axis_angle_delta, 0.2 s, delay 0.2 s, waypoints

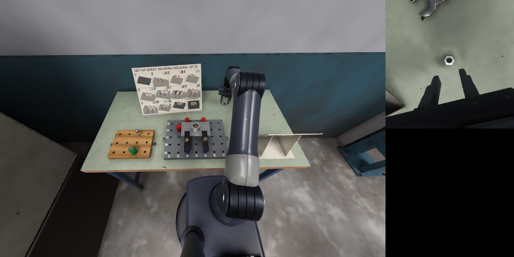R 683 -92 49, -1 0 -100, -23 -97 0, 38. Base. Head -1 55. Camera 14 151 694, 57 -1 -82, -2 -100 0

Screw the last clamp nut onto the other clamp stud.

position: 2.3 -1.1 -1.7; rotation: -0.03 -0.03 1.00 9.3
base: 0.0 0.0 0.0
